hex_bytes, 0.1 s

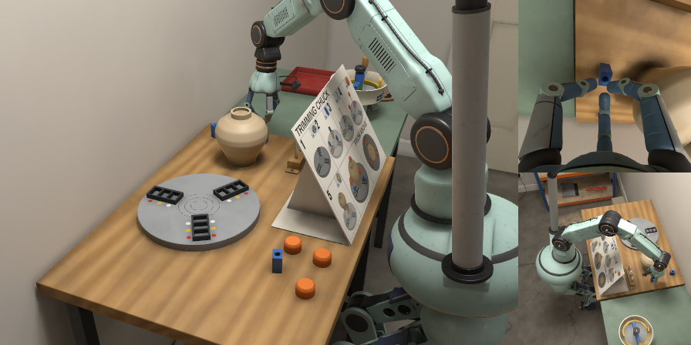R 11 689 1413, -5 100 -7, -66 -9 -74, 15, tips 0 -21 143, 11 6 141, -11 6 141. Base. Camera 766, 0 53 85, 100 0 0

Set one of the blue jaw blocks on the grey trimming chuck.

800800800800800800B59800800800800800800800800800800800800
